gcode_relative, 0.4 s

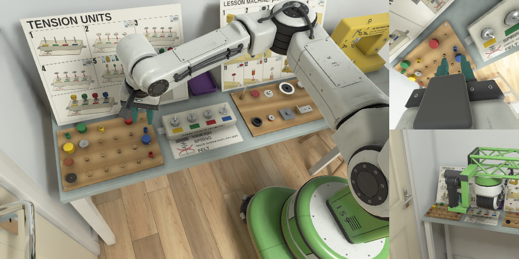R 661 -396 82, 0 1 -100, -93 37 0, 32. Base. Camera 722 42 704, -26 -49 -83, -95 30 12

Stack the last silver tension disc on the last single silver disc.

G91 G1 X93.0 Y2.0 Z-1.9 A-0.1 B0.4 C-10.7 S32.1
